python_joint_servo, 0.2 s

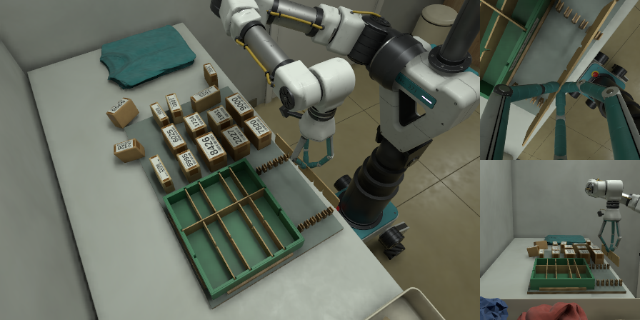R joints 119 35 -95 124 -72 87 84, 356 -44 147, 0 0 -100, -100 -7 0, 0, tips 0 -7 198, 4 3 199, -4 3 198. Torso joints 246. Base. Camera 751 301 875, -28 -50 -82, -87 50 -1
arm.servo_j([2.073, 0.612, -1.653, 2.161, -1.255, 1.519, 1.461])
arm.gripper.move(0.000)
arm.move_thumb(0.000, -0.007, 0.198)
arm.move_index(0.004, 0.003, 0.199)
arm.move_middle(-0.004, 0.003, 0.198)
torso.move(0.246)
base.move(0.000, 0.000, 0.000)

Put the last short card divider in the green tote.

arm.servo_j([2.013, 0.580, -1.626, 1.992, -1.296, 1.572, 0.980])
arm.gripper.move(0.025)
arm.move_thumb(0.000, 0.012, 0.191)
arm.move_index(-0.020, -0.011, 0.186)
arm.move_middle(0.019, -0.011, 0.186)
